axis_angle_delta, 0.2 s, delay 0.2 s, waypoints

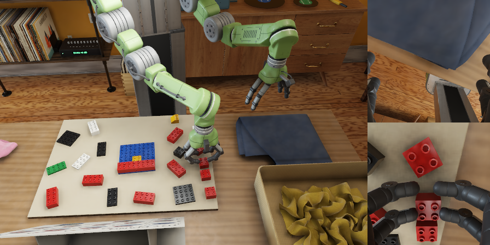R 549 47 31, 0 0 -100, 7 100 0, 14, tips 18 -17 129, 18 13 128, -18 20 130, -18 -21 131. L 427 328 143, 0 -1 -100, 20 -98 0, 126, tips 18 74 147, 18 -74 147, -18 -74 147, -18 74 147. Base. Camera 1138 -145 824, -69 15 -71, 24 97 -2

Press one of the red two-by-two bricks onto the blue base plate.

right position: -1.2 -4.9 3.0; rotation: -0.33 0.60 -0.73 0.7; gripper: 0.9; thumb: 0.0 0.2 -0.1; index: 0.0 -0.3 -0.1; middle: 0.0 -0.8 -0.3; ring: 0.0 1.0 -0.4
left position: 0.0 0.0 -0.1; rotation: 0.38 -0.11 -0.92 0.8
base: 0.0 0.0 0.0
